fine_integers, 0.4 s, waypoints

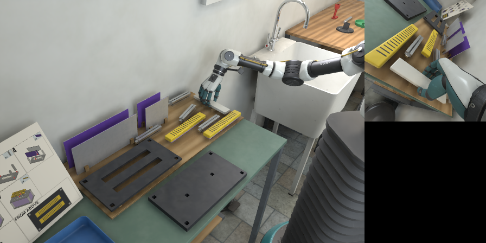R 498 -497 899, 0 0 -100, 77 64 0, 36, tips 16 20 124, 21 71 125, 4 71 125, -13 70 122, -28 69 109. Base. Camera 863 761 1742, -14 -79 -60, -99 15 4
49819,-49748,89896,-13255,-28463,-13,3644,1598,1972,12396,2102,7115,12531,406,7116,12518,-1260,6976,12186,-2772,6941,10931,0,0,0

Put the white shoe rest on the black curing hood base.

49877,-49641,91033,-13345,-28333,69,2068,1654,3398,12126,2106,6219,12431,405,6724,12410,-1248,6794,12106,-2771,6731,10931,-12,-24,5
